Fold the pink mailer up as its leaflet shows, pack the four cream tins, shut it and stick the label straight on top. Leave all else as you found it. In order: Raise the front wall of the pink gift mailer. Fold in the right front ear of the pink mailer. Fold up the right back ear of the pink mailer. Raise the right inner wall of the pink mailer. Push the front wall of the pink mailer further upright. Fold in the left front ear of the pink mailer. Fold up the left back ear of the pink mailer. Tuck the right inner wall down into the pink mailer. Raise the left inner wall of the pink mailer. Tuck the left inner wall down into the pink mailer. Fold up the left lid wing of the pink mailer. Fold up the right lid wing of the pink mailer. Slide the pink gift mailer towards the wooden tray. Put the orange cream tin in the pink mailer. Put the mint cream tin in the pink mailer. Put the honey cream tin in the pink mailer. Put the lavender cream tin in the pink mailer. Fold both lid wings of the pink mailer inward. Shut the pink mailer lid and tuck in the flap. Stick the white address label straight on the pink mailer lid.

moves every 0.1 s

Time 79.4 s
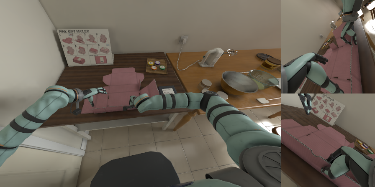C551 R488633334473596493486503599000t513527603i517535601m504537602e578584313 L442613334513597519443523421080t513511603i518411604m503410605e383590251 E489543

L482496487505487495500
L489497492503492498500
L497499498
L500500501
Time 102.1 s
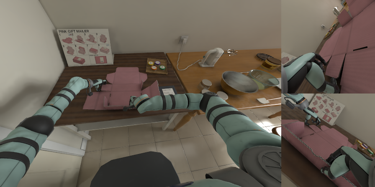C551 R488634335473596494487502599000t514526603i517535601m504537602e578584312 L430640380509597524442524423029t515489590i513432592m505464562e410587283 E489543

L504494501504500497500t501501499
L504493501504500497500t501501499
L504493501504499496500
L505492501505499496500t500500499
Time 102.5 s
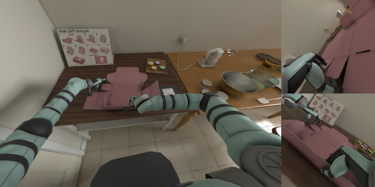C551 R488634335473596494487502599000t514526603i517535601m504537602e578584312 L431638381513595529443532424029t514490591i513432592m505464562e409588281 E489543

L505492501505500496500
L504494501
hold
L502499500
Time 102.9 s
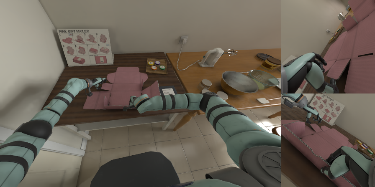C551 R488634335473596494487502599000t514526603i517535601m504537602e578584312 L431636381516593533444536425029t513489591i513432592m505464562e408590280 E489543

hold
L502499500
L503496501
L504493501
L506491501
